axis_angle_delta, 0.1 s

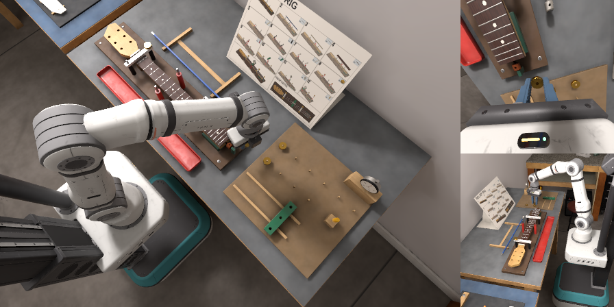R 484 -176 82, 0 1 -100, 97 -23 0, 24. Camera 251 -363 891, 20 23 -95, 72 -70 -2

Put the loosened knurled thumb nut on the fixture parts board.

position: 1.2 -6.8 -1.4; rotation: -0.04 0.00 -1.00 18.0; gripper: 0.0
